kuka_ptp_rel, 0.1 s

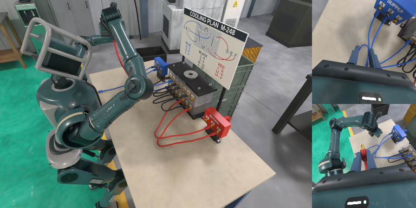R joints 127 15 -61 87 -61 76 15, 313 107 479, 15 74 -65, 98 -20 -1, 16. L joints 119 65 -96 109 -93 94 61, 477 338 210, 37 14 -92, 33 -94 -1, 28. Torso joints 324. Base. Camera 118 -764 808, 33 67 -67, 90 -44 1

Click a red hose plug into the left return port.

R: PTP_REL {A1 1.96, A2 1.10, A3 -1.43, A4 1.64, A5 -1.68, A6 0.00, A7 5.30}
R: GRIP(0.4)
